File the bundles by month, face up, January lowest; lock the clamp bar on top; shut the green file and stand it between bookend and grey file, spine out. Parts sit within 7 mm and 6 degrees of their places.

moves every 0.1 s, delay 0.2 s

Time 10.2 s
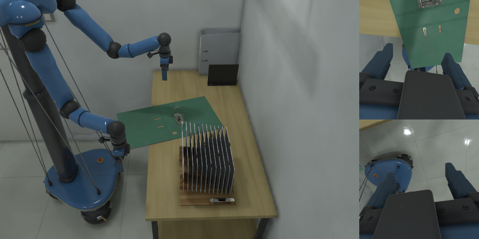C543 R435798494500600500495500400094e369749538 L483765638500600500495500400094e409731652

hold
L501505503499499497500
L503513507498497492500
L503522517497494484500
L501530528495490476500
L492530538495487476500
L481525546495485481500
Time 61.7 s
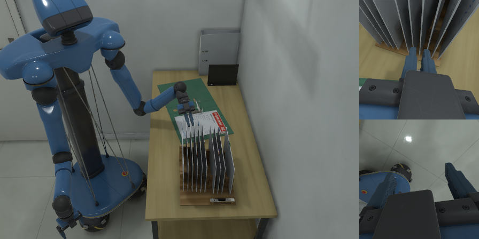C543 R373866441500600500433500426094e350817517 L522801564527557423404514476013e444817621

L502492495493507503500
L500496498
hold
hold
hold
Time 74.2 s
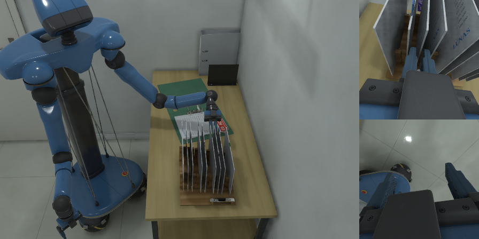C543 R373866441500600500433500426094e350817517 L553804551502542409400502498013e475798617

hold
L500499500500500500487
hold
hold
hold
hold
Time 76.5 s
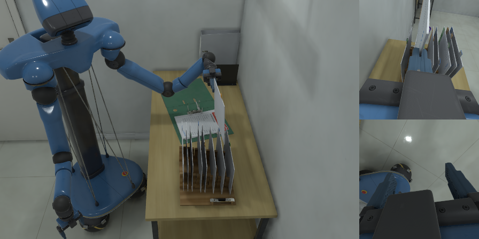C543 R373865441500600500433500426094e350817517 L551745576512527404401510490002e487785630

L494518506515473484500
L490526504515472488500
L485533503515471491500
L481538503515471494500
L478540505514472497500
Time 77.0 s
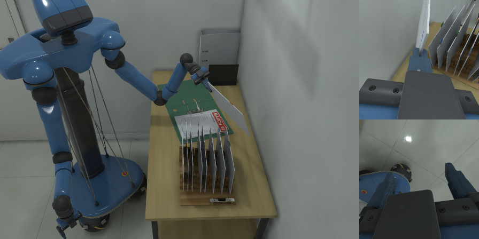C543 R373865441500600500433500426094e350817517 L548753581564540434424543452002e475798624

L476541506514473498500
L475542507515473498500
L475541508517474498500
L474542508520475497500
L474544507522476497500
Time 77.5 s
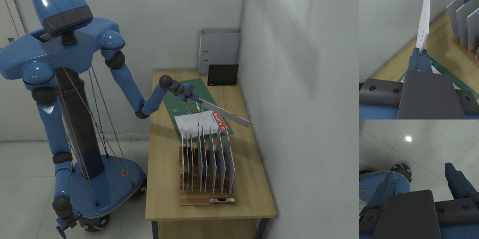C543 R373866441500600500433500426094e350817517 L536775585588547490459564435002e448814611

L473547506524476495500
L472548506526477493500
L470546508526480491500
L471544511524483491500
L476540513520489493500
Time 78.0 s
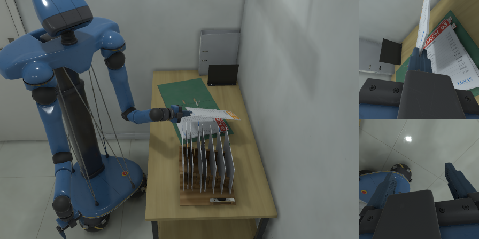C543 R373866441500600500433500426094e350817517 L520800589582529549493591459002e426820613

L483535513516494497500
L490531513513497500500
L495526513510499501500
L497520510507500502500
L498512506504500501500
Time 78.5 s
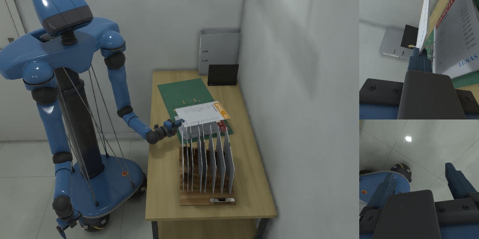C543 R373865441500600500433500426094e350817517 L511820596575503566505599490002e419822620

L499506503502500500500
hold
hold
hold
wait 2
L500498500501500499500
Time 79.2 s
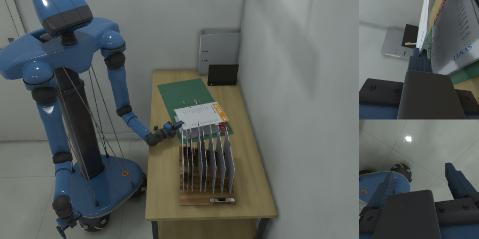C543 R373866441500600500433500426094e350817517 L510825598575501566503600496002e417822622

hold
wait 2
L500502500
L500506500
L501510500500500500500
L501512500498500500500
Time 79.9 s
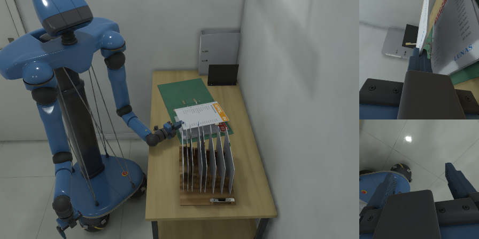C543 R373866441500600500433500426094e350817517 L510825598575500566503600496002e417822622

L500513500493500498500
L499512500489501496500
L499508501489500496500
L499504502492500497500
L500502501496500498500
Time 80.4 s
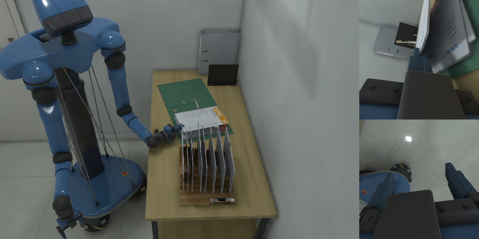C543 R373866441500600500433500426094e350817517 L510831598575504566504599489002e417822622

hold
L500499500
hold
L499499500500500500511
hold
hold
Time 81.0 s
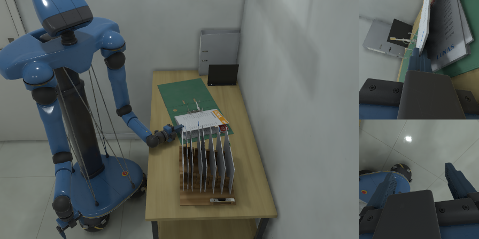C543 R373866441500600500433500426094e350817517 L510834598576509565507597478002e416822623

hold
hold
hold
L495502499497500503500
L489504497495500506500
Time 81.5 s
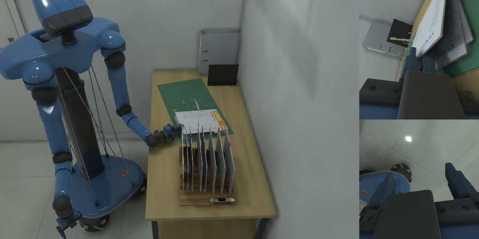C543 R373866441500600500433500426094e350817517 L510833598575509565507597478013e416822623

L482505495492500509500
L477503493490500512500
L479494493491501511500
L484484494492502508500
L494478491491507506500
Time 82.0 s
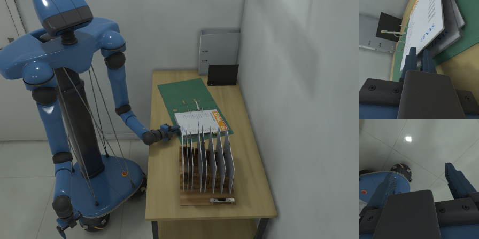C543 R373866441500600500433500426094e350817517 L503835596573526563494594467013e414822625

L503475487488513507500
L510477482483520509500
L513479478479525511500
L514479476477527511500
L513478475477527511500
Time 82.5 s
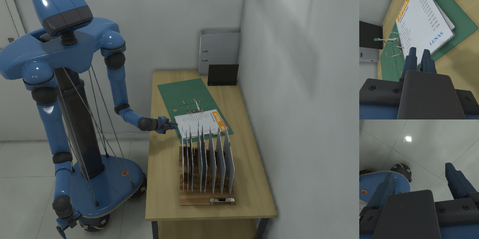C543 R373866441500600500433500426094e350817517 L500825591576547545475585453013e412822628

L512478475478527511500
L511478476478526511500
L509478476478525511500
L508477476478525511500
L508476477478527511500
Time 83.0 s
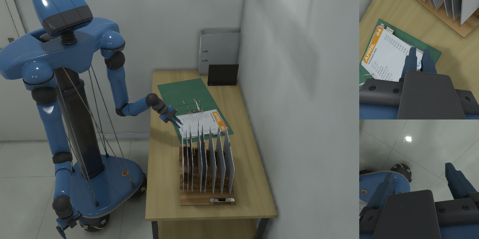C543 R373866441500600500433500426094e350817517 L508812577568569475430549448013e416822625

L507474477477528511500
L506473478477527512500
L505473480478526512500
L504477485483521509500
L502484490488514506500
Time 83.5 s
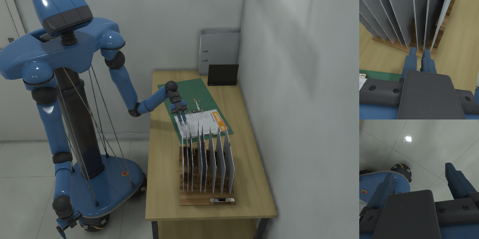C543 R373866441500600500433500426094e350817517 L512799564527557423404514477013e438819622

L500492495493507503500
hold
hold
L500499500
L500500499
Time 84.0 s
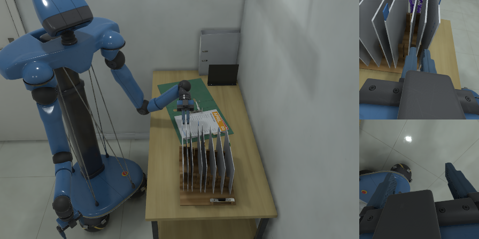C543 R373866441500600500433500426094e350817517 L514792560503542409400502498013e449815622

L500503495
L500505489500501500500
L501508482
L501511476
L501511478
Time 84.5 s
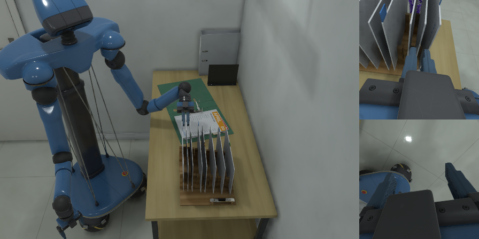C543 R373865441500600500433500426094e350817517 L514793556502542409400502499013e448815621

L500507484501500500500
L500503492
hold
L500500501
L500500501500500500487
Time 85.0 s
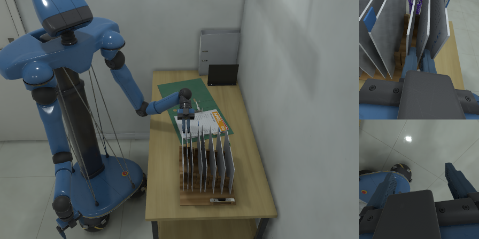C543 R373866441500600500433500426094e350817517 L514797548502543410400502499013e448815618

hold
hold
hold
hold
hold
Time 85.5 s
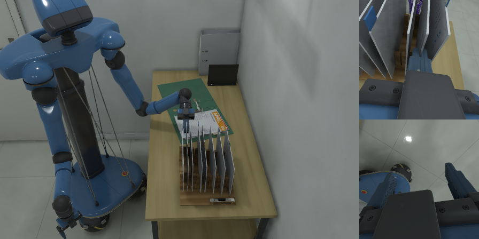C543 R373866441500600500433500426094e350817517 L514797548502543410400502499002e448815618

L499490504498500500500
L499478508497500500500
L499462514495500500500
L499449519492500500500
L499441522491500500500
L498438523490500500500
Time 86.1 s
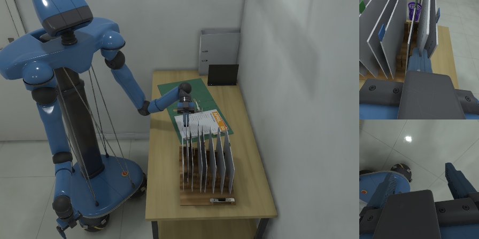C543 R373866441500600500433500426094e350817517 L514786553502539408400501498002e451814619

L498436523489501499500
L499437523489500499500
L502442522491496499500
L505450519494491497500
L512465517499483494500
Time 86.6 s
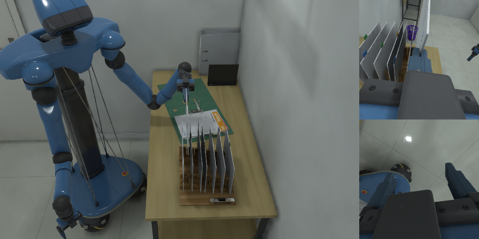C543 R373866441500600500433500426094e350817517 L514755564502523403400502498002e465806624

L520480515504475493500
L525494515507470494500
L528507515509467496500
L528522513510467499500
L525534511511467502500
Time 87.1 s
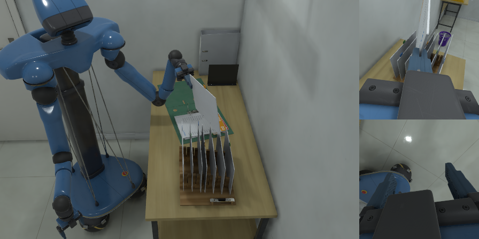C543 R373865441500600500433500426094e350817517 L523740575546525415411514456002e472801626

L518546508513469505500
L510555505515471506500
L501562503518474506500
L493565502521476505500
L487563504524477502500
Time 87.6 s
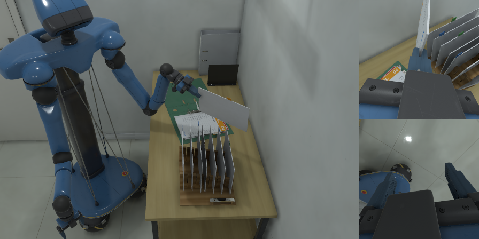C543 R373866441500600500433500426094e350817517 L534759579580543458445524420002e459808613

L483561506527479500500
L480555509530481499500
L479548512532483497500
L478541515533485496500
L477534517533486495500
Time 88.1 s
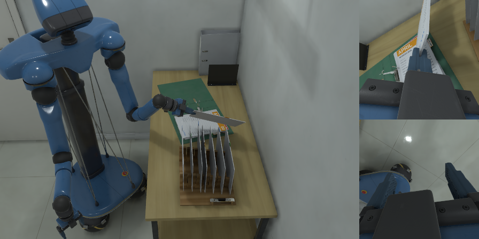C543 R373866441500600500433500426094e350817517 L526794583584549525483566427002e434818609

L476528517532487494500
L478524515529490494500
L483523513524494496500
L487525513518497498500
L492526513513499500500
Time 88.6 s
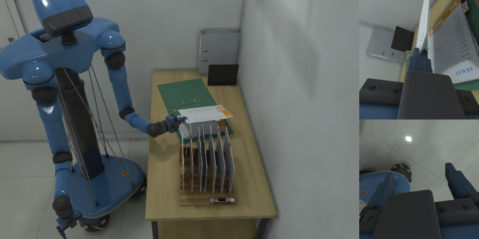C543 R373866441500600500433500426094e350817517 L514812592576514563504597475002e422821616

L495525513510500502500
L497519510507500502500
L498512506504500501500
L499506503502500500500
L500501501
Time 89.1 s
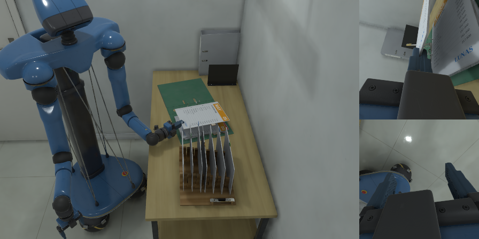C543 R373865441500600500433500426094e350817517 L510824598575502566502600495002e417822622

hold
hold
L500502500
L500505500500499499500
L500509500499499498500
L500512500497500498500
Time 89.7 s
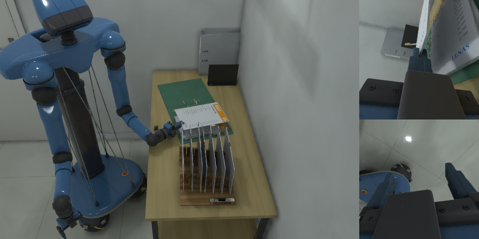C543 R373866441500600500433500426094e350817517 L510826598575501566502600496002e417822622

L499513500493500497500
L499511501489500496500
L499508502490500497500
L500504501492500497500
L500502501
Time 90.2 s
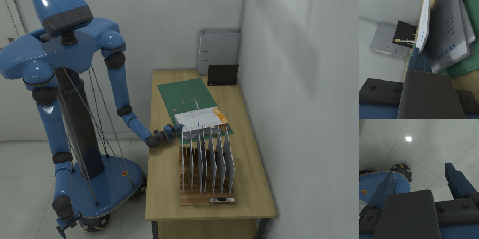C543 R373866441500600500433500426094e350817517 L510832598575506566507598483002e417822622

hold
hold
hold
L500499500500500500511
hold
hold
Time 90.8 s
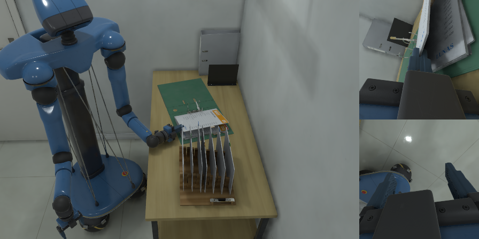C543 R373866441500600500433500426094e350817517 L510833599575509566508597478002e417822623

hold
L499499500
hold
hold
hold
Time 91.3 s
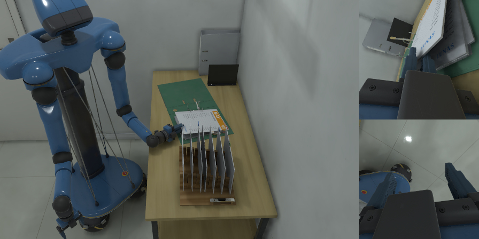C543 R373866441500600500433500426094e350817517 L510833599575509566508597478013e417822623

L495502499497500503500
L489504497494500506500
L482505494492500510500
L477503493490500512500
L479494493491501510500
L486484494492502507500
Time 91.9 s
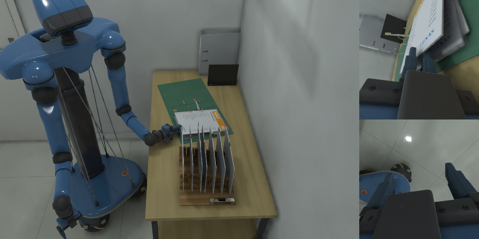C543 R373866441500600500433500426094e350817517 L506835597574520564500595470013e415822624

L498478491491507507500
L510477487488514507500
L520479482483520509500
L526482478479525511500
L528482477478526511500
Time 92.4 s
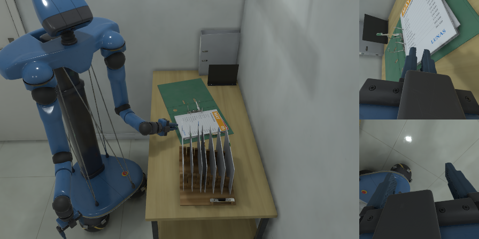C543 R373866441500600500433500426094e350817517 L501827592575544549480587454013e413822627

L527482477478526510500
L526481476478526510500
L525480476478526511500
L524480476478527511500
L522480477478527511500
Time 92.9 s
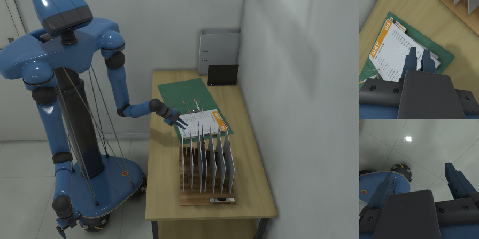C543 R373866441500600500433500426094e350817517 L514818581575567495443560444013e418822623

L522478477477527511500
L522476477477528512500
L521475478477528512500
L519476480478526511500
L515480485483520509500
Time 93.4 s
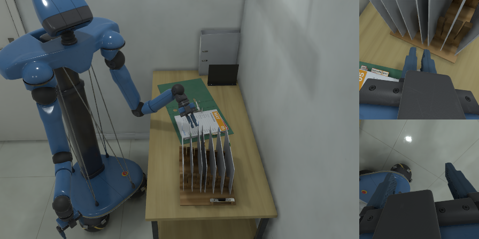C543 R373865441500600500433500426094e350817517 L529805567537562431407521469013e444816620

L510486490488514506500
L504492495493508503500
hold
hold
hold
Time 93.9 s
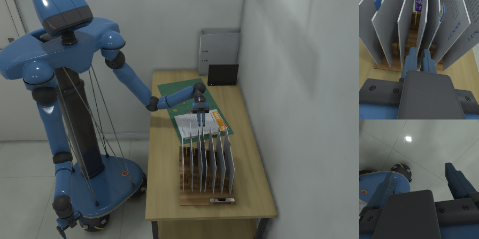C543 R373866441500600500433500426094e350817517 L536796560503543410400503497013e463807621

hold
hold
L500503494
L500506487
L500510480501500501500
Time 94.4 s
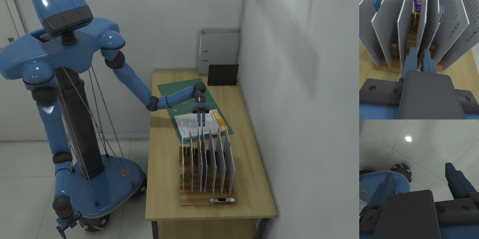C543 R373866441500600500433500426094e350817517 L536796560503542409400502498013e463807621

L501512476
L501510480
L500506487
L500503494
hold
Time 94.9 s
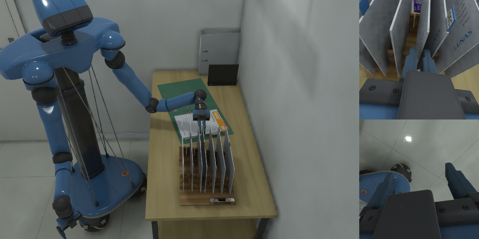C543 R373866441500600500433500426094e350817517 L536801549502543410400501498013e463807617

hold
L500499500500500500487
hold
hold
hold
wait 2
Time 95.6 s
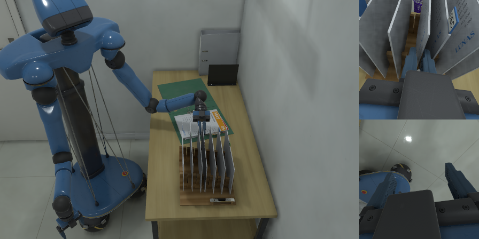C543 R373866441500600500433500426094e350817517 L536802548502543410400501498009e463807617

hold
hold
L499490505498500500500
L499477509497500500500
L499460515495500500500
L498446520493500500500
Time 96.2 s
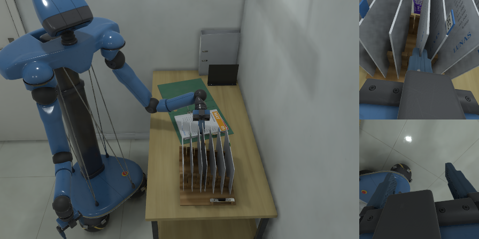C543 R373866441500600500433500426094e350817517 L536800549502542409400501498002e463807617

L498438524491500499500
L499435526490500499500
L498435527490500500500
L498436528491500500500
L500444528494496497500
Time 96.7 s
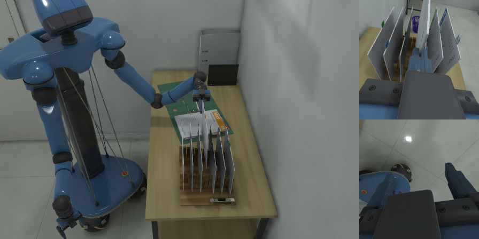C543 R373866441500600500433500426094e350817517 L536772560503531405400502498002e470802622

L502454527498490493500
L504471525504482489500
L507488522509476486500
L508505516513472485500
L507517512515470487500
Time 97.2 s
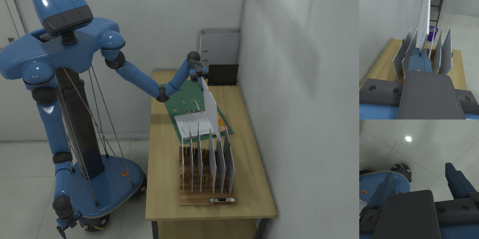C543 R373865441500600500433500426094e350817517 L537745577526527407404515478002e478795629

L504527509516470490500
L501534507517471493500
L495538506517473496500
L490541506517474498500
L486542506517475498500
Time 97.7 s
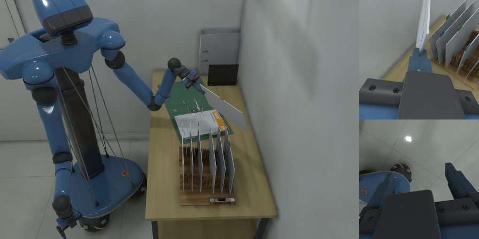C543 R373866441500600500433500426094e350817517 L539757583575541448434545440002e466805620

L482542505518475499500
L479543505519475499500
L478545504521476498500
L476548505524476496500
L474550506526476494500
